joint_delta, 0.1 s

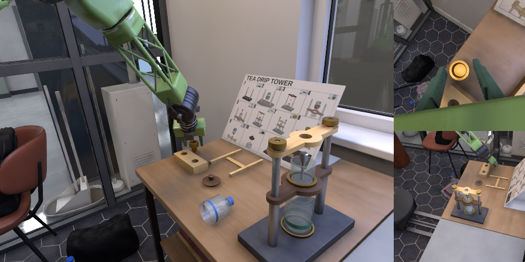R joints -13 67 78 68 21 81, 1077 310 37, 35 42 -84, 76 -64 0, 54. Torso joints 736. Base. Camera 625 -455 445, 49 79 -37, 83 -55 -8

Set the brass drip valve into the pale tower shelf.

R500500500500500500473 B500500500
